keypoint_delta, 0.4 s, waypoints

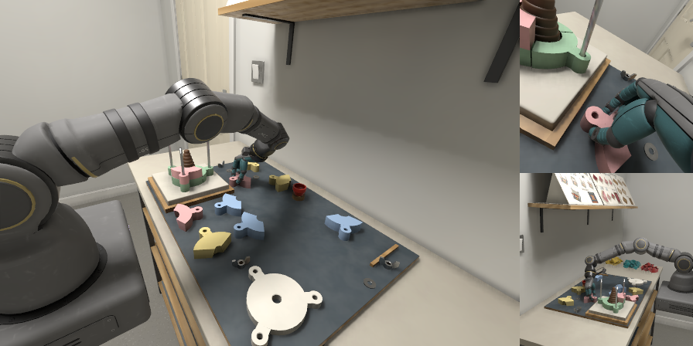R -61 375 701, -28 95 -17, -52 0 85, 10, tips 13 24 105, 13 57 105, 5 37 63. Base. Camera 409, 2 45 90, 100 -5 0

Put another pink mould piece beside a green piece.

R500491500495500508506500491t504530487i506469486m500500496 B500500500
